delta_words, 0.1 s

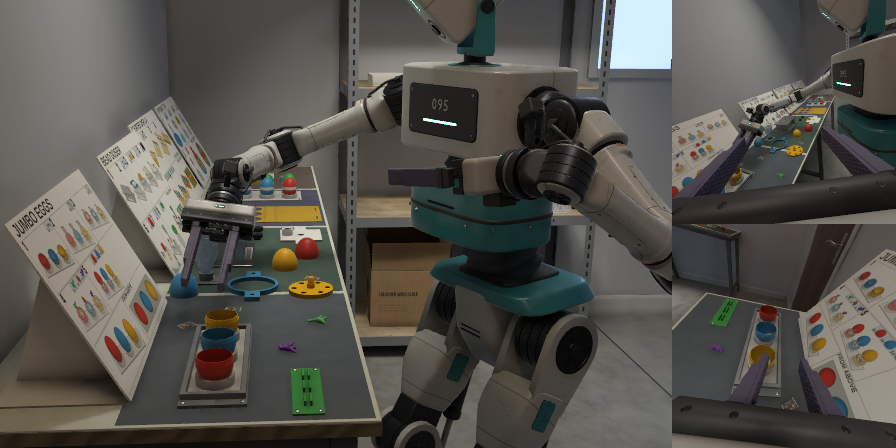R -224 427 1298, -9 56 -82, -99 -12 3, 51. L 148 215 1183, -54 15 83, 84 0 54, 128. Base. Camera 1325, 0 24 97, 100 -1 0

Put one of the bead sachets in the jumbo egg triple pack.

R left 10 down 11 away 47 cw 1 tipright 3 L right 0 tipaway 0 B500500500
